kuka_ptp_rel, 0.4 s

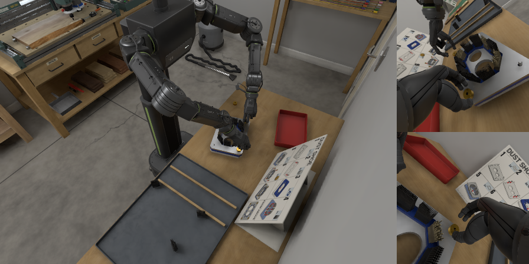R joints 87 26 -134 92 25 -34 101, 547 -102 926, 1 1 -100, 96 29 2, 31, tips 13 18 104, 20 61 105, 5 62 105, -9 34 55, -18 33 49. L joints 62 40 -97 94 68 -33 -5, 478 80 919, -1 4 -100, -43 90 4, 28, tips 13 -19 104, 20 -59 105, 5 -59 105, -8 -34 54, -18 -33 48. Torso joints 884. Base. Camera 823 -736 1873, -41 48 -78, 80 59 -5

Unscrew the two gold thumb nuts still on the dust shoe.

R: PTP_REL {A1 -9.51, A2 -2.31, A3 11.85, A4 -4.55, A5 4.75, A6 -20.01, A7 8.89}
R: GRIP(31.0)
R: SET_little({little_x 0.9, little_y -0.2, little_z 1.2})
L: PTP_REL {A1 -2.03, A2 -6.33, A3 4.23, A4 -13.68, A5 20.05, A6 -15.49, A7 -39.98}
L: GRIP(27.9)
